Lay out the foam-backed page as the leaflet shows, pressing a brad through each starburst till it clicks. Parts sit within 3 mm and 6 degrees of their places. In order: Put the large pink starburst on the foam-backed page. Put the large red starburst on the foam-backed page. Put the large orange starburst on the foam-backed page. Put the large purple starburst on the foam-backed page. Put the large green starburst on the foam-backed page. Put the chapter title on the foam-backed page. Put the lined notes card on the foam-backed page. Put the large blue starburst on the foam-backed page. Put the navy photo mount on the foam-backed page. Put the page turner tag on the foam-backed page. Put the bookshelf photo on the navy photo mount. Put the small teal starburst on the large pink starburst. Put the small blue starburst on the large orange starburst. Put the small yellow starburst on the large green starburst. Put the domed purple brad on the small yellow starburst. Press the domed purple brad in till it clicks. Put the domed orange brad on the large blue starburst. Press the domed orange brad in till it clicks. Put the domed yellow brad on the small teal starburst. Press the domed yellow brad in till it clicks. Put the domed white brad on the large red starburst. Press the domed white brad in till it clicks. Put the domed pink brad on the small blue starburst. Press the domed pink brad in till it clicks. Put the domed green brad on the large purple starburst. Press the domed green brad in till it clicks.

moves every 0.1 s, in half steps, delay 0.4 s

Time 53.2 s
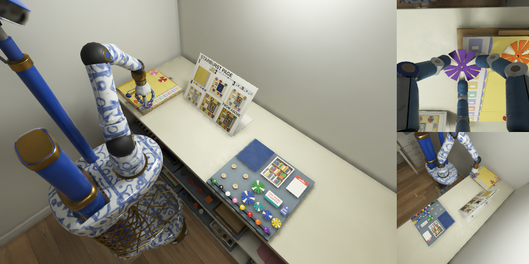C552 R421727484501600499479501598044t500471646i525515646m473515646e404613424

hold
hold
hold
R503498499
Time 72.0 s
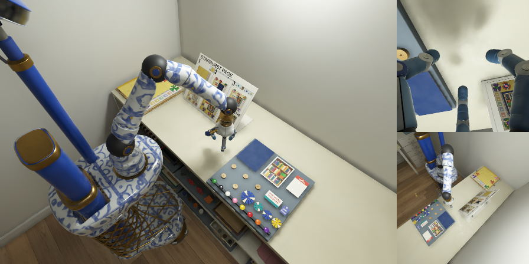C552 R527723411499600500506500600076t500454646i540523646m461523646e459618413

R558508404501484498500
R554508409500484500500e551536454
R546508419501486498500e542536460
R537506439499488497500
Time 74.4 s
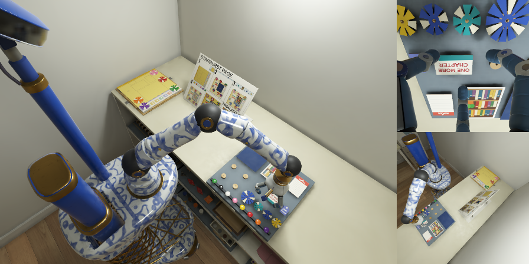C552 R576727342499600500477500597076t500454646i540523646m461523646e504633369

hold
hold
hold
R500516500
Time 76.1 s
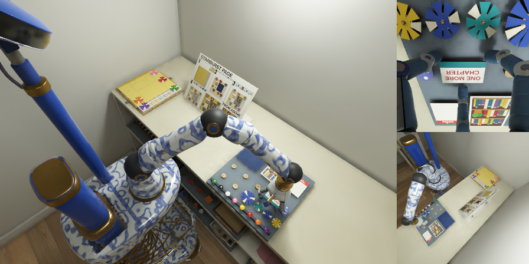C552 R578733340500600500477500597067t500459646i536521646m464521646e509635366

Rt500504499i493497498m508495498
Rt500505499
hold
Rt500504499m507496498
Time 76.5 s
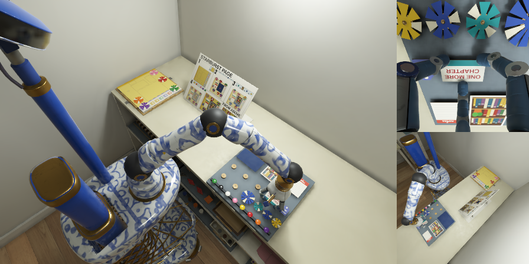C552 R578733340500600500477500597048t500469647i528515647m471517647e509635366

hold
hold
R500498500
R500492500
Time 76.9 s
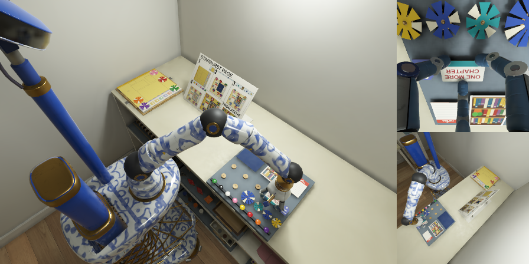C552 R578733340501600500477500597045t500471646i526513646m472516647e509635366

R500484500
R500476500
R500474500
R500478500
R500486500
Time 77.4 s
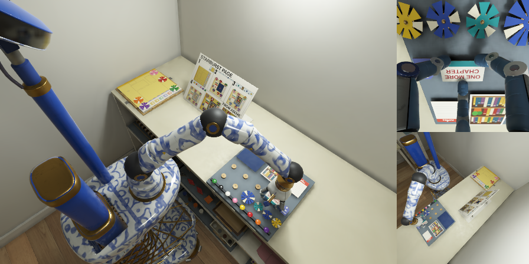C552 R578732340500600500477500597045t500471646i526513646m472516647e509635366

hold
hold
hold
hold
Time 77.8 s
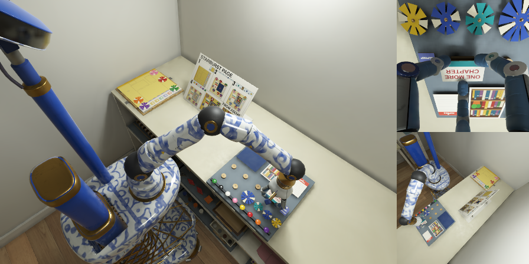C552 R578727340500600500477500597045t500471646i526513646m472516647e507632366

hold
B500504500
B500512500
B501522499
B501531499
B501539499
B501546499
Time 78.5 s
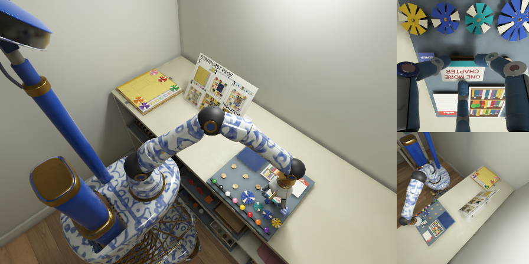C552 R577727340500600500477500597045t500471646i526513646m472516647e507632366

B501552499
B501557498
B501560498
B501561498
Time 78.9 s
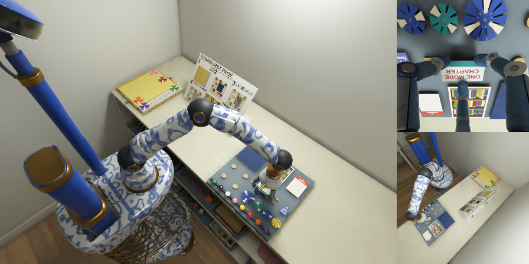C552 R567727351500600500477500597045t500471646i526513646m472516647e499632375

B501561499
B501560499
B502557499
B502551498
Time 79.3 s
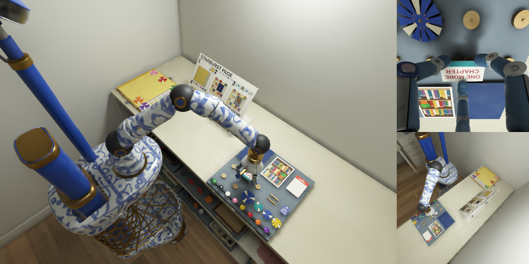C552 R551727368500600500478500598045t500471646i526513646m472516647e483632392

B501545498
B500538499
B500531500
B501522500
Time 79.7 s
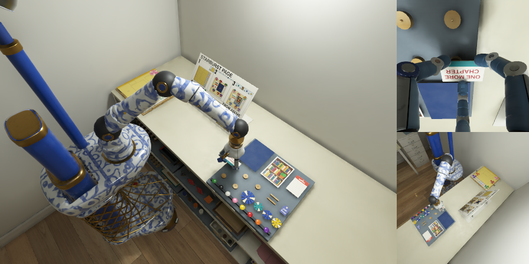C552 R536726384500600500478500598045t500471646i526513646m472516647e466632410

B501513499
hold
hold
hold
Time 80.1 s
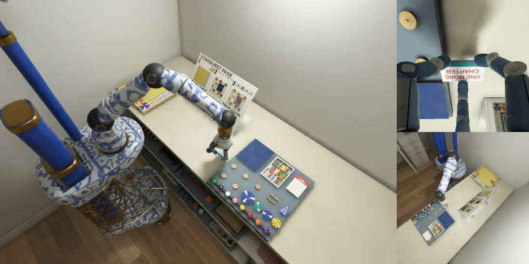C552 R525727397500600500479500598045t500471646i526513646m472516647e456632422

hold
R488498515
R475498534
R461496556
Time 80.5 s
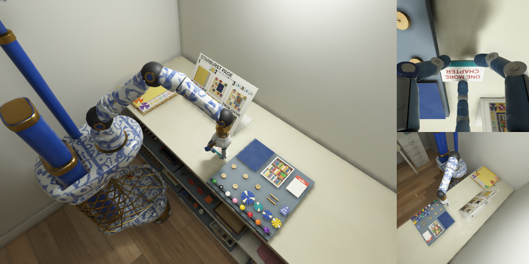C552 R524727398500600500479500598045t500471646i526513646m472516647e454632425

R449496571
R440496583
R436498588
R436500588e448468545
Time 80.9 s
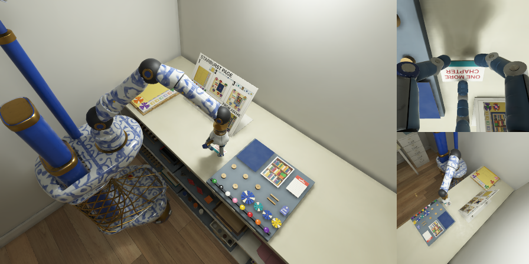C552 R520726403501600500479500598045t500471646i526513646m472516647e451630427

R436500589e446472542
R436498589e447476536
R436498588
R438498588
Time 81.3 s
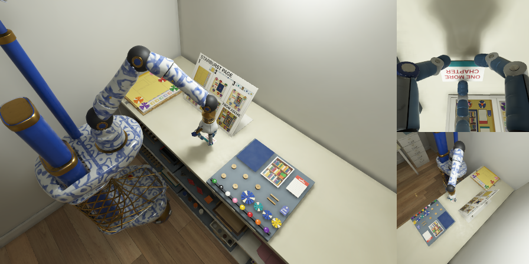C552 R508726420501600500479500598045t500471646i526513646m472516647e441622434

R438500590
R436500588
R436498589
R436498589500498500500
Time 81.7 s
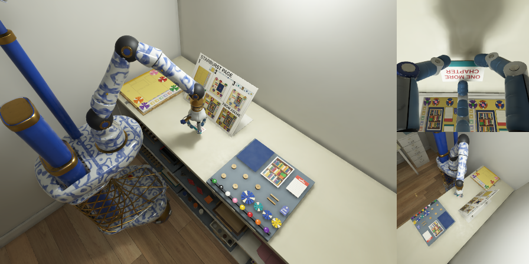C552 R494726439501600500479500598045t500471646i526513646m472516647e430616442

R438500588e456494527
R436500588e457498529
R436500588
R436500588
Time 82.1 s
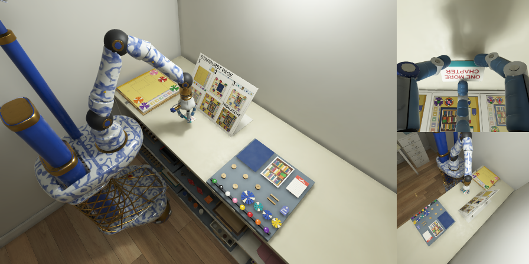C552 R481726458501600500479500598045t500471646i526513646m472516647e419612447

R438500590
R438500588
R436500589
R436500588e465512532
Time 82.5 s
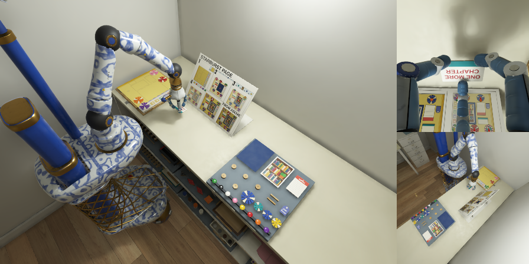C552 R469726474501600500479501598045t500471646i526513646m472516647e410611453

R436500589e464516534
R438500590e467518533
R438500590e469520531
R436500589e471522534
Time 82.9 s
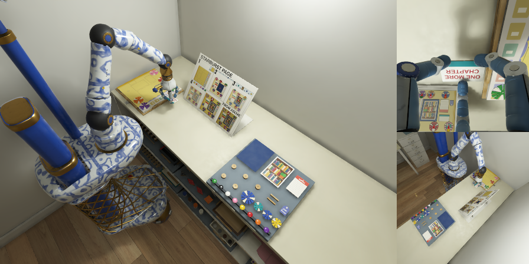C552 R454726496501600499479501598045t500471646i526513646m472516647e403613458

R436500589e471524534
R438500588e473528535
R438500588e474532535
R438500590e474536537
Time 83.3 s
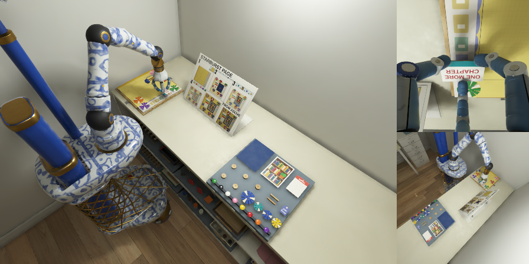C552 R440726515501600499478501598045t500471646i526513646m472516647e395616465

R438502588504500501500e476540538
R440502583
R448500573
R461500556
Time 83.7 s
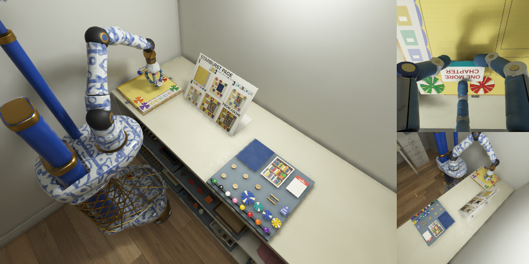C552 R428726531501600499478501598045t500471646i526513646m472516647e389623473

R474500537
R487500519
hold
R500500500
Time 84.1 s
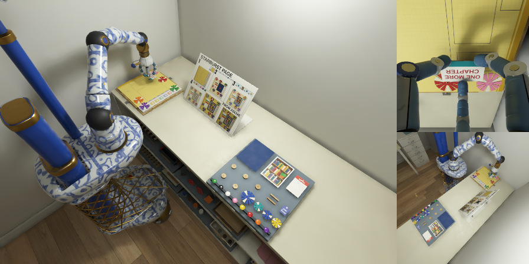C552 R414726550500600500478500598045t500471646i526513646m472516647e384631481

hold
hold
hold
R499498502
